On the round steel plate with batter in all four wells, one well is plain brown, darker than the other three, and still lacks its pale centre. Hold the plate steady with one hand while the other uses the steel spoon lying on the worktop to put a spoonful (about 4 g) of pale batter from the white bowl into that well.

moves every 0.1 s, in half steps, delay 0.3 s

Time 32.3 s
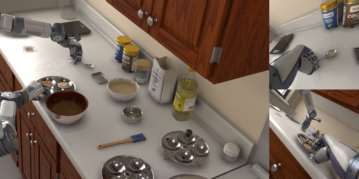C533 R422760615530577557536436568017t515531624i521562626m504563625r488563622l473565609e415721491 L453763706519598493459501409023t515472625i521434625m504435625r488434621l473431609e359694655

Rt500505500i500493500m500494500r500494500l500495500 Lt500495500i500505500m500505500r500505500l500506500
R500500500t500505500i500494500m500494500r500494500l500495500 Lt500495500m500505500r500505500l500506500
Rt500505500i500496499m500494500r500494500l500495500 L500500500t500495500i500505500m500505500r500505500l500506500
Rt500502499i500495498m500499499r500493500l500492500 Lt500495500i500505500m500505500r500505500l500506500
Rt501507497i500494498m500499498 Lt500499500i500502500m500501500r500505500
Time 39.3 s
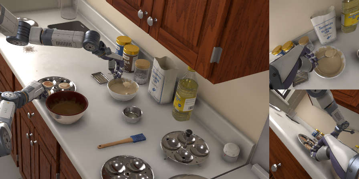C533 R422760615530577557536436568000t515537625i520551626m504551624r487549622l472549609e410723490 L506743646519597487420507440004t515462624i521443625m504444625r488445621l472447609e394702646

hold
hold
hold
hold
hold
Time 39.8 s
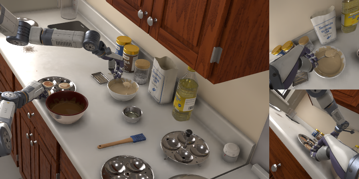C533 R422760615530577557536436568000t515537625i520551626m504551624r487549622l472549609e410723490 L506743646518597487420507440004t515462624i521443625m504444625r488445621l472447609e394702646

hold
hold
L497500501500502500500t500490497m501504498r499500500
L489500503500504500500t500491497
L478500507500506500500t500491498i500507498
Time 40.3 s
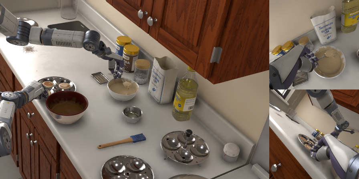C533 R422760615530577557536436568000t515537625i520551626m504551624r487549622l472549609e410723490 L506743646518597487420507440004t515462624i521443625m504444625r488445621l472447609e394702646

L469500511500510500500i500506498m500503499
L459500515500514500500
L453500516500516500500i499500500r501501500
L446500517500516500500t501495498i500501500
L443500518500518500500t501495498i500502499
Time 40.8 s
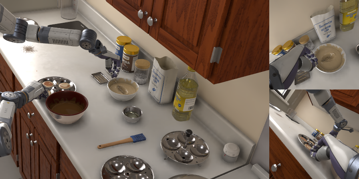C533 R422760615530577557536436568000t515537625i520551626m504551624r487549622l472549609e410723490 L501743648518597486417507445000t515458623i521447624m505446624r487445621l472447609e390701648

L443500518500520500500i500503499
L446500517500518500500r500501500
L446500517500518500500
L444500516500518500500t500499500i500501500
L446500517499518502500t501500500m500499500
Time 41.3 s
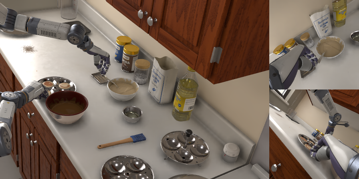C533 R422760615530577557536436568000t515537625i520551626m504551624r487549622l472549609e410723490 L487743652515598484409508459000t515456623i521446625m504447624r488446621l472447609e376693657

L447500515499518502500t501500500
L447500515500520500500t500499500e472420533
L445500514500520500500t500495498i500503499m500501500e479410532
Rt500514495 L445502514500520500500r500501500
L448504513499518502500t501495498
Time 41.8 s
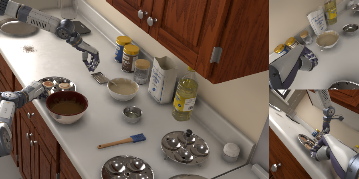C533 R422760615530577557536436568000t515537625i520551626m504551624r487549622l472549609e410723490 L473743656512598482404507473000t515457623i521446625m504446624r488447621l472447609e365678665

L453506512499518502500t501500500i500500499m500500501
L456506511500516500500
L462506507500514500500i499501500
L470506505500512500500t500498499m500500499
L477506506500510500500t501495498i499504499m500501499
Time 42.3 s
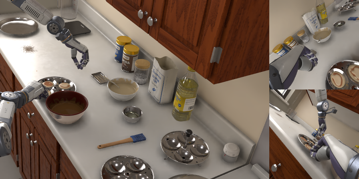C533 R422760615530577557536436568000t515537625i520551626m504551624r487549622l472549609e410723490 L460744659509598480401507490000t515457623i521446625m504446625r488448621l472447609e363656672

L478506507499510502500
L478504507500510500500t501500500i500501499m499500500
L481502506500508500500i500501500
L484502505500506500500
L486504502500506500500t500499500
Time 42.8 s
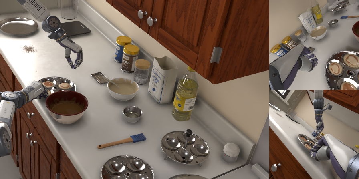C533 R422760615530577557536436568000t515537625i520551626m504551624r487549622l472549609e410723490 L453745661507598480400507500000t515456623i520446625m504447625r488448621l472447609e366645673

L486504502500506500500t501496499i500503499m501500500
L485502503500506500500t501494499m501501500
L487502504500506500500t501497499i500502499m501500500e490502502
Re500500500 L487502504498506499500t501500500i500501499e485508499
Re500500500 L486504502498506499500e485508499
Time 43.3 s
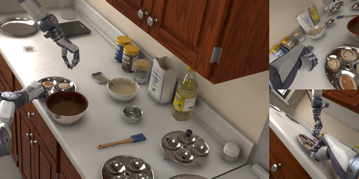C533 R422760615530577557536436568000t515537625i520551626m504551624r487549622l472549609e410723490 L449746662506598480400507505000t515457623i521446625m504447625r488448621l472447609e366643673

Re500498500 L483504502500508500500t500499500i500502500e485506499
L481504501500508500500i500502500e487504500
L478506504500510500500e488504498
Re500502500 L479506505500508500500e486506497
L482504504500508500500e489504499
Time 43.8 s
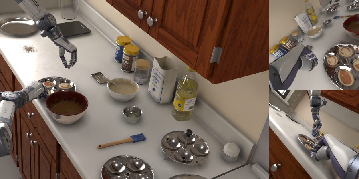C533 R422760615530577557536436568000t515537625i520551626m504551624r487549622l472549609e410723490 L445747663505598479401507510000t515457623i521445625m505447625r488448621l472447609e363643673

Re500498500 L480504503500508500500e488504498
hold
L495502502500502500500
hold
hold
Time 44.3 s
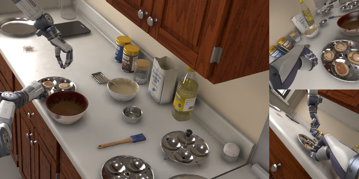C533 R422760615530577557536436568000t515537625i520551626m504551624r487549622l472549609e410724490 L440748664503598479402507518000t515457624i521446625m505447625r488448621l472447609e360644673

hold
L500500500
hold
hold
hold
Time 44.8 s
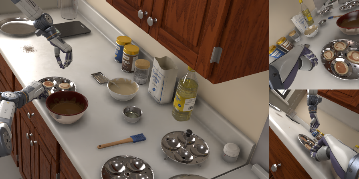C533 R422760615530577557536436568000t515537625i520551626m504551624r487549622l472549609e410724490 L440748664503598479402507518000t515457624i521446625m505447625r488448621l472447609e360645672

hold
hold
hold
hold
Re500500500 Le492508498
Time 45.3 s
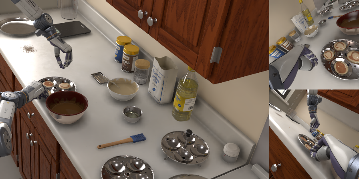C533 R422760615530577557536436568000t515537625i520551626m504551624r487549622l472549609e410724490 L440748664503598479402507518000t515457624i521446625m505447625r488448621l472447609e360645672

hold
L505498498500498500500t500501500i500500499m499499501r500498500l500498500
L508498497501494503500t500507501i500496500m499494501r499493500l500494500
L519494494504488505500t500512501i500492501m500491501r500492500l500491500
L525494491506482505500t500512501i500491501m500491500r500492500l500490500
